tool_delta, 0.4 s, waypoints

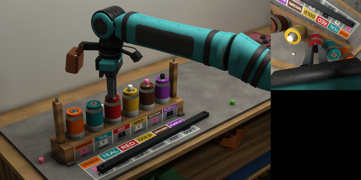R -77 568 1130, 0 100 0, -19 0 -98, 15. Base. Camera 738, 0 44 90, 100 1 0

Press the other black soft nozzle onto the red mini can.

R500500500500500500515 B500500500
